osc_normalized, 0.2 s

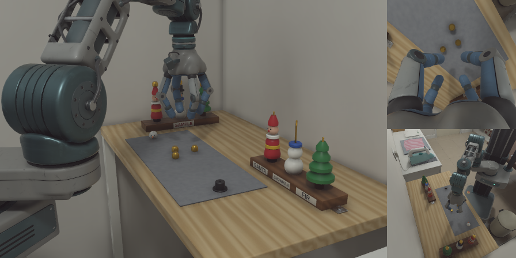R 598 -122 112, 0 0 -100, 63 78 0, 52, tips 0 -33 158, 39 0 158, 0 38 158, -39 0 158. Camera -289 -586 370, 85 43 -30, 44 -90 -2

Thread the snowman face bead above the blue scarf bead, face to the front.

[0.082, 0.273, -0.105, -0.007, 0.002, 0.189, 0.54, 0.000, 0.000, 0.000, -0.033, 0.000, 0.000, 0.000, -0.031, 0.000, 0.043, 0.000, 0.000]
